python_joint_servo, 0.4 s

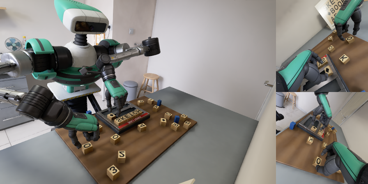R joints 102 64 -86 91 125 -70 -60, 535 -226 53, 1 9 -100, 14 99 9, 23, tips 15 21 125, 15 74 126, 7 44 74, -10 40 66, -21 39 60. L joints 123 19 -100 116 65 -83 100, 465 -59 71, 7 -2 -100, -100 2 -7, 24, tips 15 -20 124, 15 -73 126, 6 -44 67, -10 -42 58, -22 -40 53. Torso joints 170. Base. Camera 910 -423 429, -60 68 -41, 71 69 10
right.servo_j([1.775, 1.113, -1.495, 1.588, 2.185, -1.225, -1.048])
right.gripper.move(0.023)
right.move_thumb(0.015, 0.021, 0.125)
right.move_index(0.015, 0.074, 0.126)
right.move_middle(0.007, 0.044, 0.074)
right.move_ring(-0.010, 0.040, 0.066)
right.move_little(-0.021, 0.039, 0.060)
left.servo_j([2.140, 0.327, -1.739, 2.025, 1.128, -1.450, 1.742])
left.gripper.move(0.024)
left.move_thumb(0.015, -0.020, 0.124)
left.move_index(0.015, -0.073, 0.126)
left.move_middle(0.006, -0.044, 0.067)
left.move_ring(-0.010, -0.042, 0.058)
left.move_little(-0.022, -0.040, 0.053)
torso.move(0.170)
base.move(0.000, 0.000, 0.000)

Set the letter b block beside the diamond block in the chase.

right.servo_j([1.774, 1.114, -1.494, 1.589, 2.185, -1.225, -1.048])
right.move_little(-0.021, 0.039, 0.059)
left.servo_j([2.135, 0.693, -1.802, 2.039, 1.111, -1.018, 1.086])
left.gripper.move(0.023)
left.move_thumb(0.015, -0.021, 0.124)
left.move_middle(0.006, -0.043, 0.073)
left.move_ring(-0.010, -0.042, 0.064)
left.move_little(-0.022, -0.039, 0.059)
